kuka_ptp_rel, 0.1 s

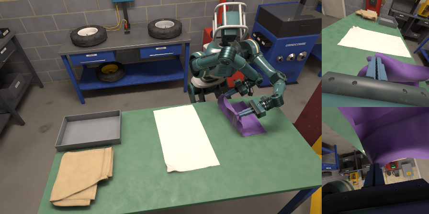R joints 130 -5 -128 105 -46 108 3, 303 -133 953, -21 -84 -51, 97 -24 -1, 2. L joints 75 5 -66 63 -58 61 -61, 497 -175 964, -23 -90 -38, -97 25 0, 3. Torso joints 286. Base. Camera 1102 -878 1823, -69 24 -69, 37 93 -5

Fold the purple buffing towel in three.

R: PTP_REL {A1 -0.13, A2 0.63, A3 -0.42, A4 1.02, A5 -0.50, A6 -0.61, A7 0.27}
R: GRIP(4.7)
L: PTP_REL {A1 -0.29, A2 -0.98, A3 -0.28, A4 -0.80, A5 -0.27, A6 -0.46, A7 -0.33}
L: GRIP(5.5)
